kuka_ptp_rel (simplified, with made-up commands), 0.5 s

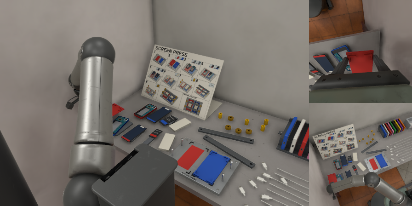R joints 55 51 30 87 -50 50 -86, 517 -395 69, -2 -25 -97, 99 -10 0, 79. Torso joints 526. Camera -318 177 757, 54 -64 -55, -79 -62 -5

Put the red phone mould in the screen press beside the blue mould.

PTP_REL {A1 5.38, A2 -6.63, A3 -7.91, A4 7.28, A5 10.92, A6 3.44, A7 29.06}
GRIP(73.1)
SET_torso({t1 -0.9})
